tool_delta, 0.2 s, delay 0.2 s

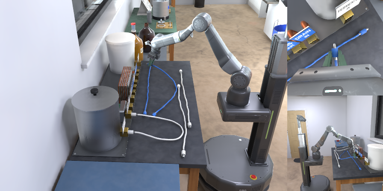R 27 918 1936, -29 94 19, 53 0 85, 19. Base. Camera 1020, -2 53 85, 100 3 0

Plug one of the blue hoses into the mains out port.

R467420494513500467481 B500500500
